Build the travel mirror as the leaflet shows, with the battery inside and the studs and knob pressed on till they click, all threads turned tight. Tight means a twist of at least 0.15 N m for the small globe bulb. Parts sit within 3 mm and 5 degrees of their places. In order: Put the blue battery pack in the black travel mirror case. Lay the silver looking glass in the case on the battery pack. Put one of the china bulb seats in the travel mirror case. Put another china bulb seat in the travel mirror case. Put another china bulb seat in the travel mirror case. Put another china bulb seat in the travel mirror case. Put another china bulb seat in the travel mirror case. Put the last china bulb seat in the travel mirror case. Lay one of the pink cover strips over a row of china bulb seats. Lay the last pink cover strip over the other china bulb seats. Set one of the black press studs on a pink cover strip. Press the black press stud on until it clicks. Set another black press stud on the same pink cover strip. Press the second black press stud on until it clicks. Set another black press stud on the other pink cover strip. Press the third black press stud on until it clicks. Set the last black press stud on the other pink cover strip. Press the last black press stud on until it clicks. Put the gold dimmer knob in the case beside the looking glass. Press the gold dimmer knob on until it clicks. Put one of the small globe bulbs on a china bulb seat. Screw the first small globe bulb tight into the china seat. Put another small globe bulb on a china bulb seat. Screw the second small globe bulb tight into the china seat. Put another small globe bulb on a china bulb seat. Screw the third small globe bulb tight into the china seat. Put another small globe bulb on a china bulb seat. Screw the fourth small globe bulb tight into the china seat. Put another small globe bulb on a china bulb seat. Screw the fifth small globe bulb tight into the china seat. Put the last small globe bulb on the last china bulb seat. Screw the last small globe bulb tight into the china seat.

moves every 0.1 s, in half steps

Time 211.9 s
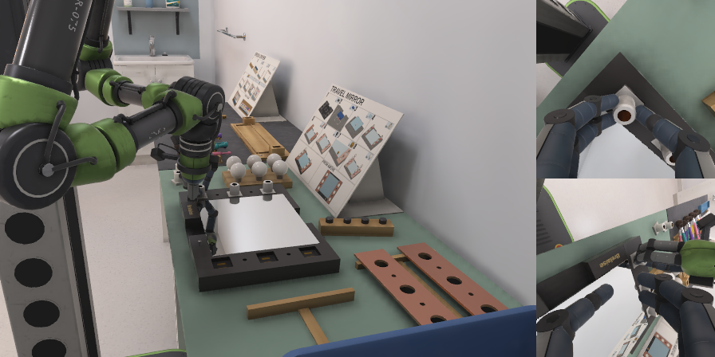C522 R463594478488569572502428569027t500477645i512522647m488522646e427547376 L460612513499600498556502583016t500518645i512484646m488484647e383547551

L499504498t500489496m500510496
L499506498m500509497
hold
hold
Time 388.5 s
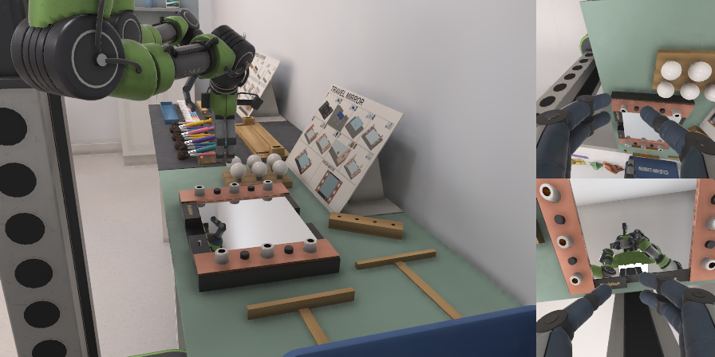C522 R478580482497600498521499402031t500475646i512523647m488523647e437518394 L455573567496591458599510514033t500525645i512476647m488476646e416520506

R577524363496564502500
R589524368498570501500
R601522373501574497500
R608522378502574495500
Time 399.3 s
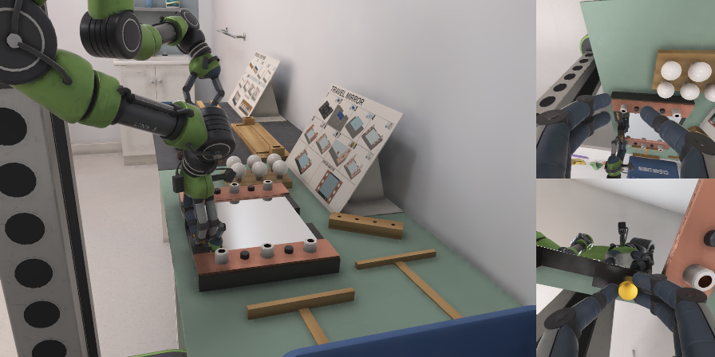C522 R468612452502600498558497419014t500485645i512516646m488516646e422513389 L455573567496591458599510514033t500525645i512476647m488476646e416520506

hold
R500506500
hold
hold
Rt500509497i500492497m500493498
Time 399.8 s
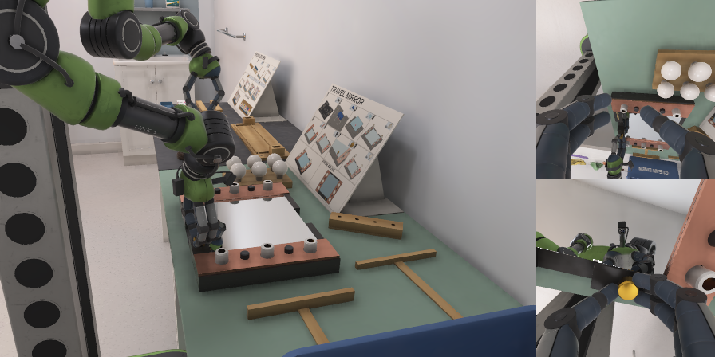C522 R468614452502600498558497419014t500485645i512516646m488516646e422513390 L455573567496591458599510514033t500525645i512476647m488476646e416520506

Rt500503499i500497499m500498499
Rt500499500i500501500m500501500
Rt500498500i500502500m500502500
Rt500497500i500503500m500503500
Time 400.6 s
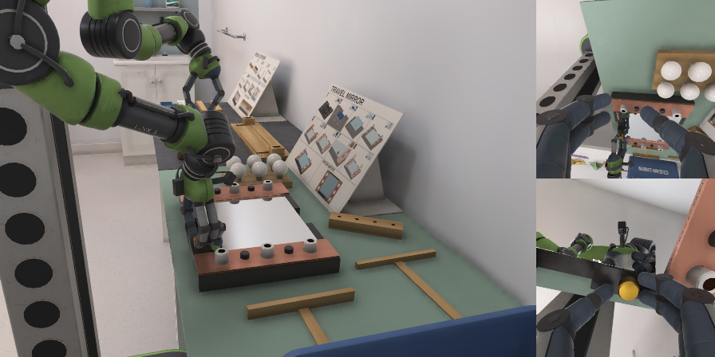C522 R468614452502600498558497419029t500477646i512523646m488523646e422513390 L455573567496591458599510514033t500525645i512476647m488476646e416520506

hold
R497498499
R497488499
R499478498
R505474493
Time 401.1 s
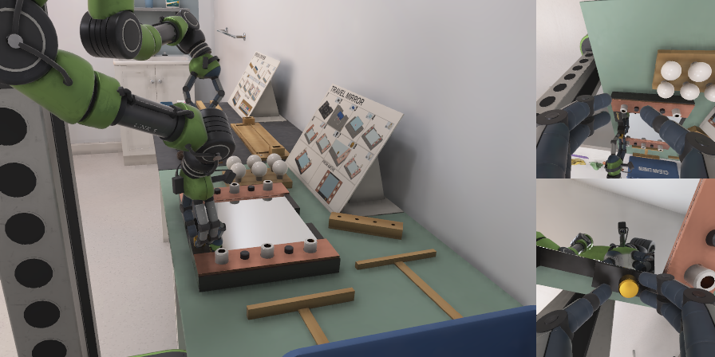C522 R468612452502600498558497419031t500475646i512523646m488523646e422513389 L455573567496591458599510514033t500525645i512476647m488476646e416520506

R511476483
R519484472503502501500
R521494467504502503500
R518506475504500503500
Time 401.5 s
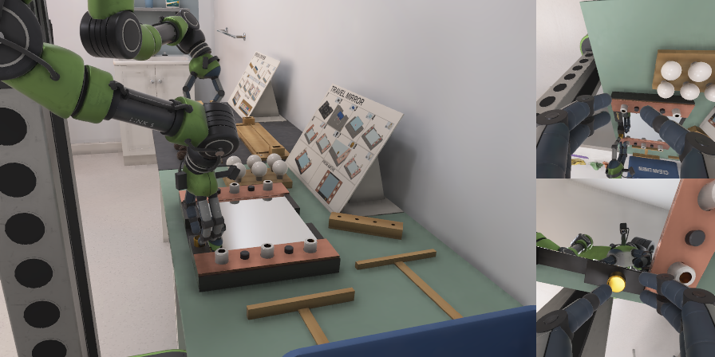C522 R471609448501600499558499418031t500475646i512523646m488523646e416512393 L455573567496591458599510514033t500525645i512476647m488476646e416520506

R510514485
R504518495
R501518497
R499518498t500501500
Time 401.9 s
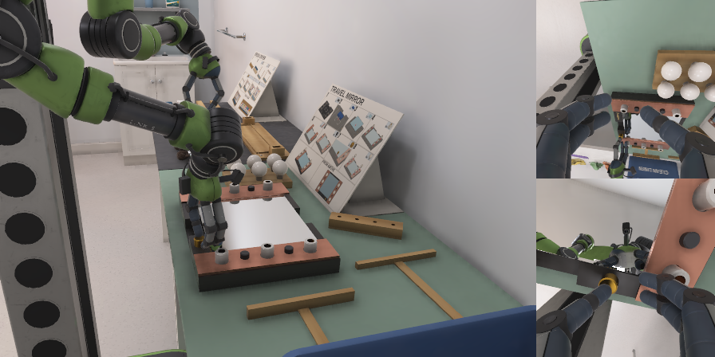C522 R472611447500600501558501419031t500475645i512523646m488523646e416513397 L455573567496591458599510514033t500525645i512476647m488476646e416520506

hold
hold
hold
R503496496t500499502 L518510486505508502500t500505500i500495500m500495500
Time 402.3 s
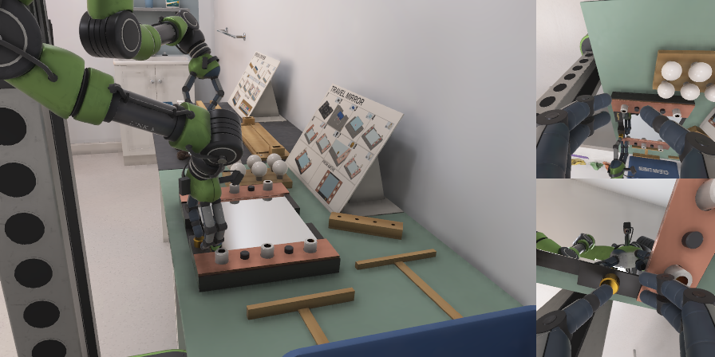C522 R471611447500600502558501419030t500477644i512523646m488523646e416513397 L455573567496591458599510514033t500525645i512476647m488476646e416520506

R503478496 L537522472513518502500t500510500i500490500m500490500
R501468497t500499502 L559536453522532504500i500491500
R499464498 L571544442530542505500
R497466499t500500499 L578556434538554507500
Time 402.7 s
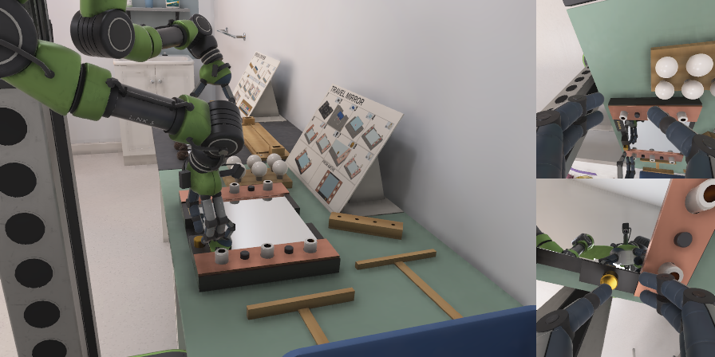C522 R472607447500600500558500419031t500475646i512523646m488523646e414512396 L463578562488594469599512499051t500534645i512467647m488467646e411520504

R497466499 L581564431542560507500
R498466501 L577568435541560506500
R500466500 L569570441537554506500
R501468502 L557566454529542503500
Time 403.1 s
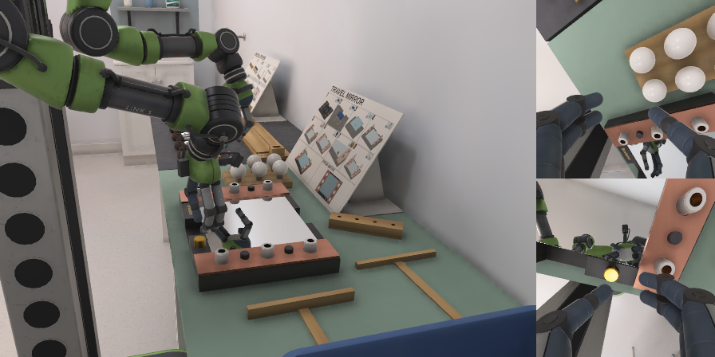C522 R472601447501600500558500419031t500476645i512523646m488523646e413511394 L476589551477597498593521470052t500535645i512466647m488466646e402519509

R500472500 L546560462522532502500
R500474500 L531552477513520500500
R498478501 L517544484
R498480501 L506530495
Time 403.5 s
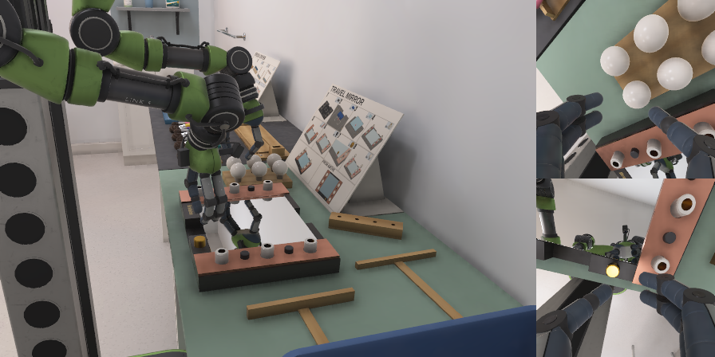C522 R472597447501600500558500419031t500476645i512523646m488523646e411510394 L482598547476596511587527459052t500535645i512466647m488466646e403520514

R498484501
hold
hold
R500498500
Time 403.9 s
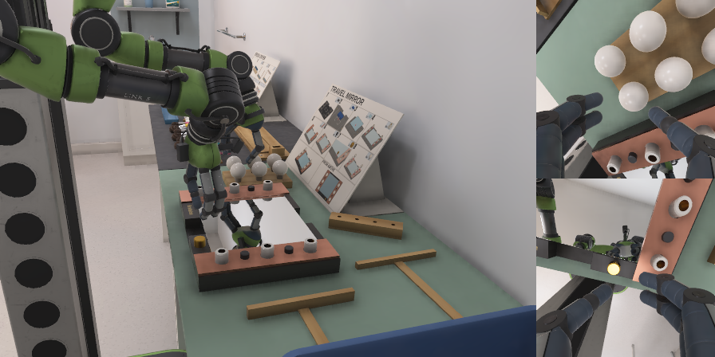C522 R472594447501600500558500419031t500476645i512523646m488523646e411510393 L483601546477597511587526459052t500535645i512466647m488466646e404520514

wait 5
L499500503
hold
hold
L500500500
hold
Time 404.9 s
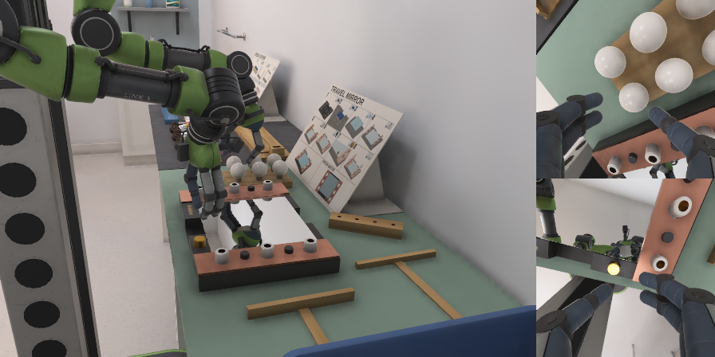C522 R472594447501600500558500419031t500476645i512523646m488523646e411510393 L483601547477597511587526459052t500535645i512466647m488466646e404520514

hold
L501516497
L501534497
L501548497
L502550499
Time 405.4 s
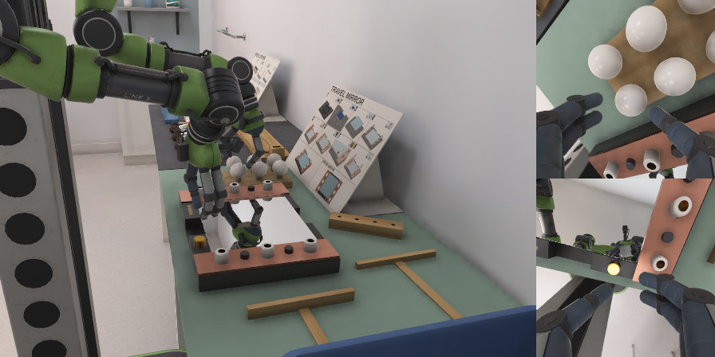C522 R472594447501600500558500419031t500476645i512523646m488523646e411510393 L483604547476597511587526459052t500535645i512466647m488466646e405520515

L500544500
L500534500
L498520501
hold
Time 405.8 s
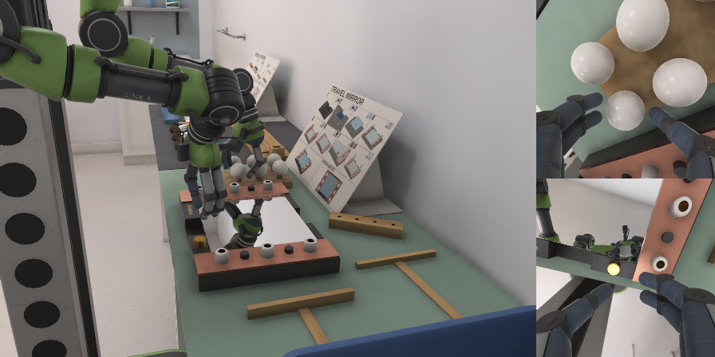C522 R472594447501600500558500419031t500476645i512523646m488523646e411510393 L483612547476597511587526459052t500535645i512466647m488466646e407521516

hold
L499500498
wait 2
Lt500495501i500505500m500505501
hold
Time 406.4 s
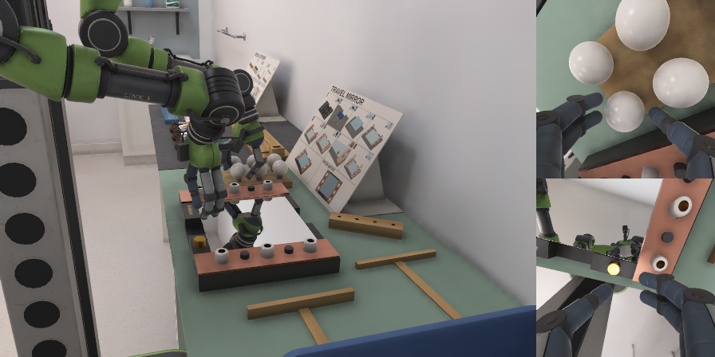C522 R472594447501600500558500419031t500476645i512523646m488523646e411510393 L483612546477597511587526459051t500534645i512467647m488467647e407521516

Lt500495500i500505500m500505500
Lt500495500i500505500m500506500
Lt500494500i500506500m500506500
Lt500499500i500502500m500506500
Lt500497499i500502499m500502499
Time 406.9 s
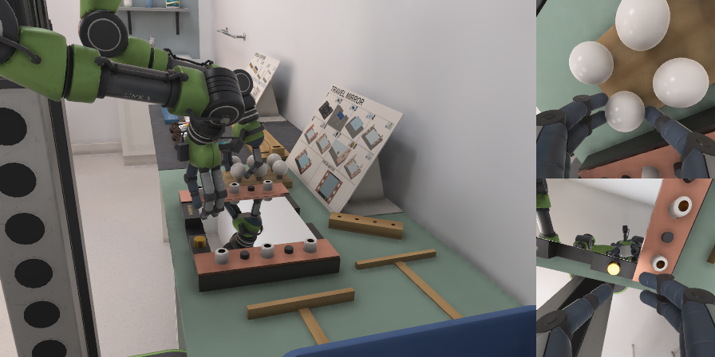C522 R472594447501600500558500419031t500476645i512523646m488523646e411510393 L483612546477597511587526459040t500529646i512472647m488473647e407521516

Lt500493498i500505498m500505498
Lt500489497i500508498m500507498
Lt500489497
L500496500m500508498
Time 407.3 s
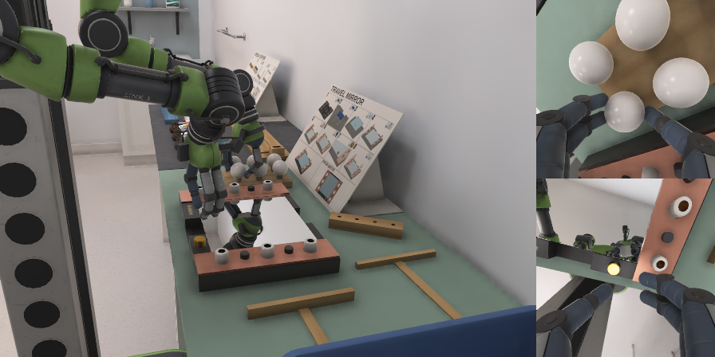C522 R472594447501600500558500419031t500476645i512523646m488523646e411510393 L483612546477597511587526459038t500528645i512472647m488473647e407521516

L500488500i500508498
L500480500
L500470500
L495462494
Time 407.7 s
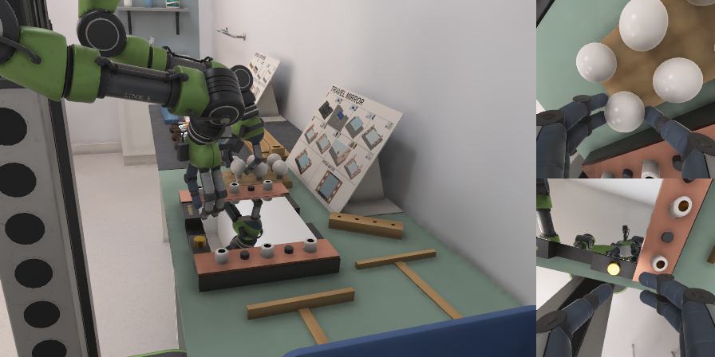C522 R472594447501600500558500419031t500476645i512523646m488523646e411510393 L483609546477597511587526459038t500528645i512472646m488473647e406520516

L489454483
L474450464500498500500
L460448442
L446450418
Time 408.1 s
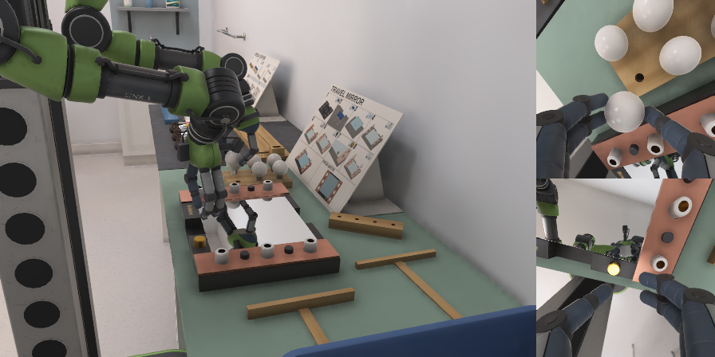C522 R472594447500600500558500419031t500476645i512523646m488523646e411510393 L479600540477597511588526460038t500528645i512472646m488473647e399519514

L436454403
L432460396500498500500
L435470401
L442482411
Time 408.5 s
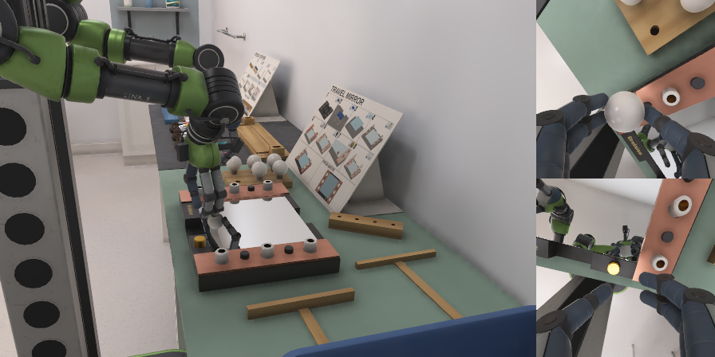C522 R472594447501600500558500419031t500476645i512523646m488523646e411510393 L467594522477597512588526460038t500528645i512472646m488473647e383514519

L449496425
L462508441
L474520459
L485524476
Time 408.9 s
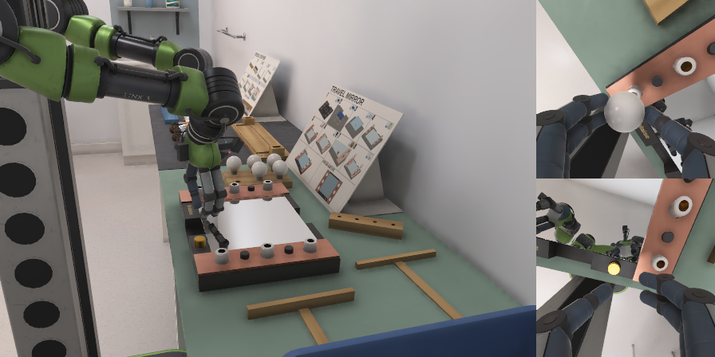C522 R472594447501600500558500419031t500476645i512523646m488523646e411510393 L461595513477597511588526460038t500528645i512472646m488473647e378511530

hold
hold
hold
hold
hold
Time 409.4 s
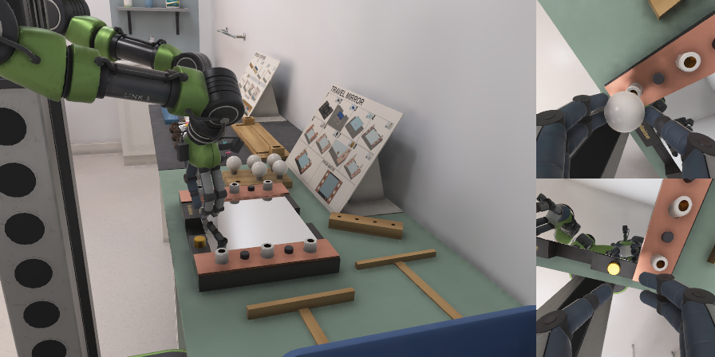C522 R472594447501600500558500419031t500476645i512523646m488523646e411510393 L461597512477597511588526460038t500528645i512472646m488473647e379511532

L498502501498500501500
L498504501
L498508501
L500510500
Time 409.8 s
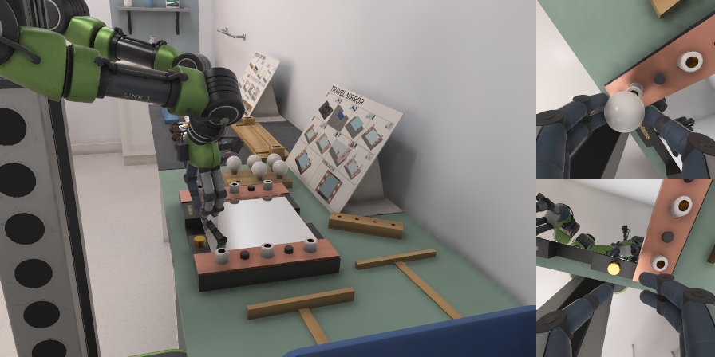C522 R472594447501600500558500419031t500476645i512523646m488523646e411510393 L460598512476597510588526460038t500528645i512472646m488473647e379511531

L500512500
L500512500
L500512500
L500512500
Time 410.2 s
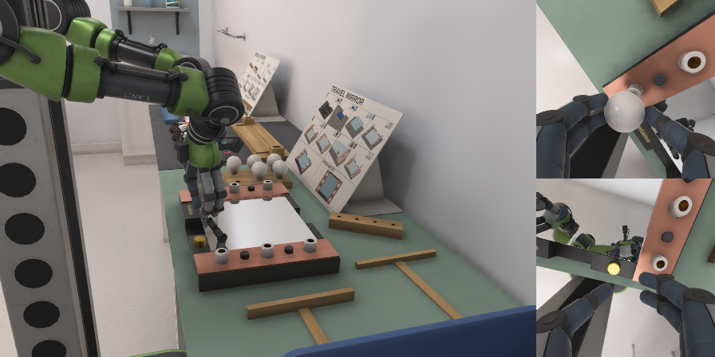C522 R472594447501600500558500419031t500476645i512523646m488523646e411510393 L461600512476597510588526460038t500528645i512472646m488473647e379512531

L500512500
L500510500
L500508500
hold
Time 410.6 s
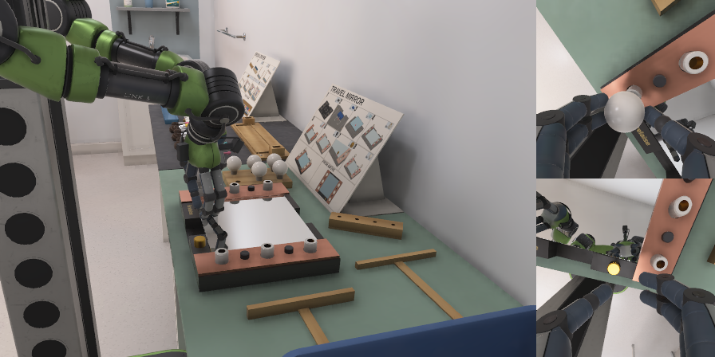C522 R472594447501600500558500419031t500476645i512523646m488523646e411510393 L461601512476597510588526460038t500528645i512472646m488473647e380512531

hold
hold
L497500499500522500500t500488497i500510498m500510497
L497502499500548500500t500487497i500511498m500511497
L496502497500582500500
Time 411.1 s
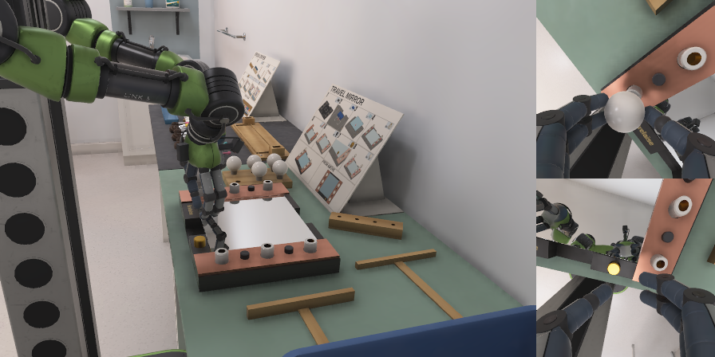C522 R472594447501600500558500419031t500476645i512523646m488523646e411510393 L460601512477597513583526451037t500528645i512473646m488474646e380512530

L495502496500610500500
L494502497500630500500
L492502497498640501500
L493502499498644501500
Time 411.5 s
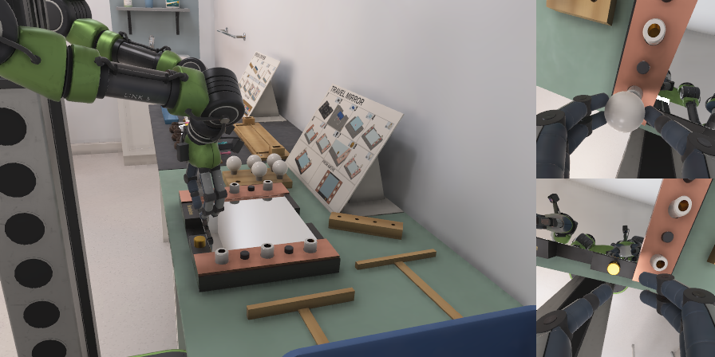C522 R472594447501600500558500419031t500476645i512523646m488523646e411510393 L460601512491596525533527409037t500528645i512473647m488474646e380512530

L493502499498646501500
L494502501499646503500
L492502502499646503500
L493502504501644502500
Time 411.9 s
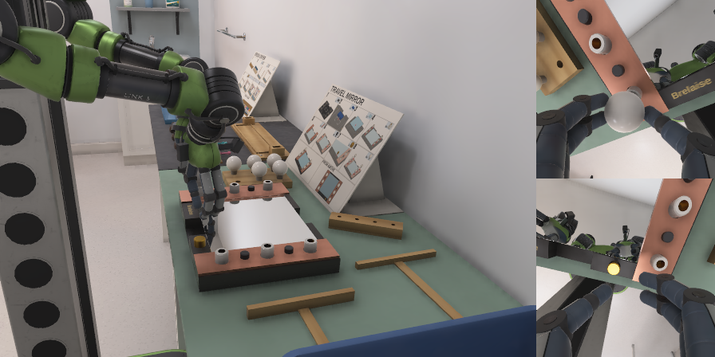C522 R472594447501600500558500419031t500476645i512523646m488523646e411510393 L459602512513596523453527416037t500527645i512473647m488474646e381513529

L494502505501644502500
L497502506501644502500
L497502508502646504500
L497502508502646504500
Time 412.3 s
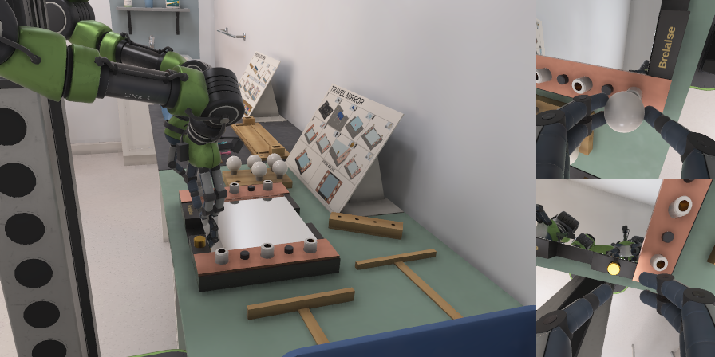C522 R472594447501600500558500419031t500476645i512523646m488523646e411510393 L459602513527596505406527480037t500527645i512473647m488473646e382513530

L499502507503646501500
L502502508503644501500
L502502508503646501500
L504502507503646501500
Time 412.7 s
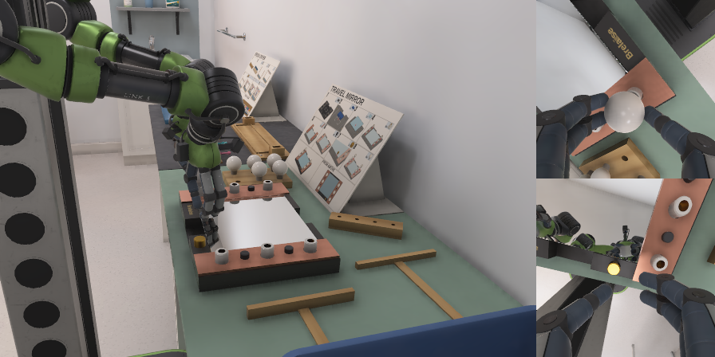C522 R472594447501600500558500419031t500476645i512523646m488523646e411510393 L459602513521596483423527558037t500527645i512473647m488473646e383513531

L505502504503646501500
L506502503504646498500
L505502502504646498500
L507502501501646497500
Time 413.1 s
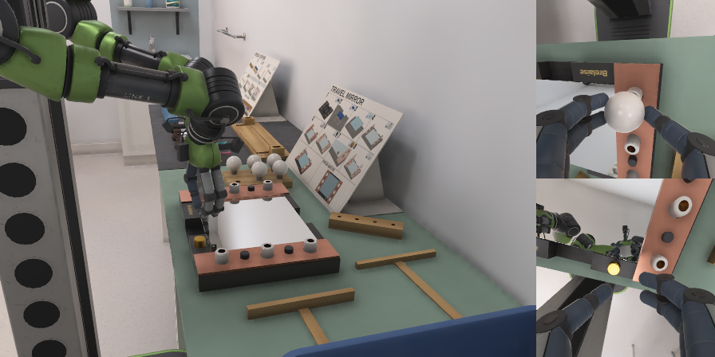C522 R472594447501600500558500419031t500476645i512523646m488523646e411510393 L460602513502596473494527596037t500527645i512473647m488473646e382513532

L506502499502646499500
L506502499501646497500
L504502495501644497500
L504502495501642497500
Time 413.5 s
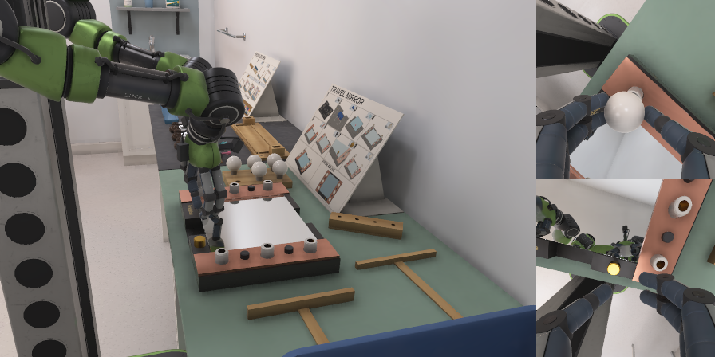C522 R472594447501600500558500419031t500476645i512523646m488523646e411510393 L460602513481596481569527568037t500527645i512473647m488474646e381513532

L503502496501636497500
L503502496499614498500
L501502497498588496500
L501502497498554496500
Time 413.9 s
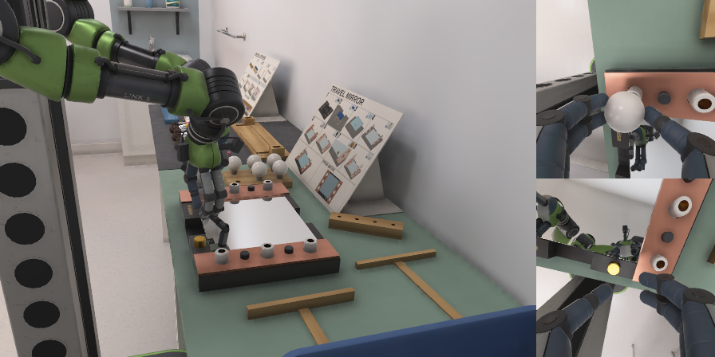C522 R472594447501600500558500419031t500476645i512523646m488523646e411510393 L461602513474596498596526507037t500527645i512473647m488474646e381512532

hold
hold
hold
hold
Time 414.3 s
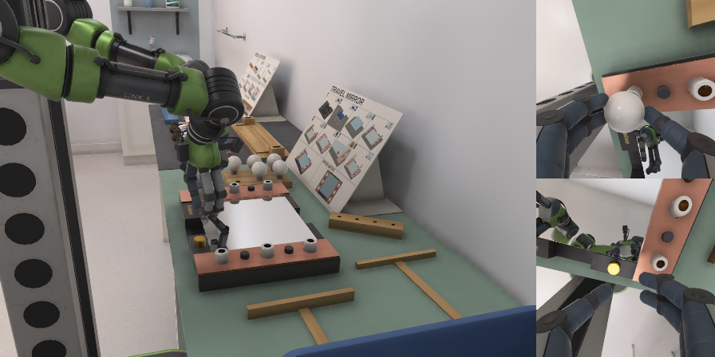C522 R472594447501600500558500419031t500476645i512523646m488523646e411510393 L461602512475597501597525496037t500527645i512473647m488474646e380512532

L501500502500494500500t500491498i500508498m500508498
L499498503500486500500t500497499i500503499m500503499
L499498503500474500500t500501500i500499500m500499500
L499498503500460500500t500502500i500498500m500498500
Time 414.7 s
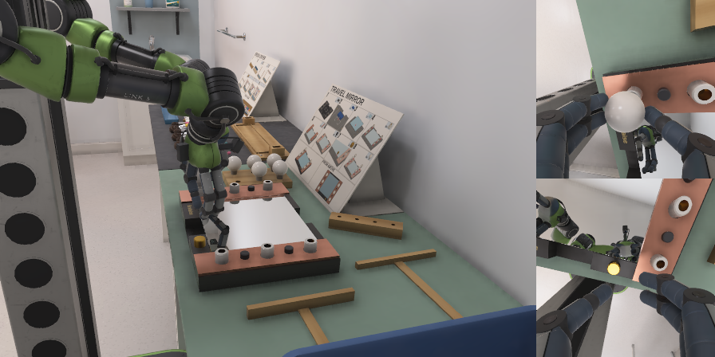C522 R472594447501600500558500419031t500476645i512523646m488523646e411510393 L460602513474597499597526502039t500529645i512472647m488473646e380512532

L499498503500438500500t500503500i500496500m500497500
L499500503500414500500m500497500
L499500503500392500500t500502500
L498500505501378502500
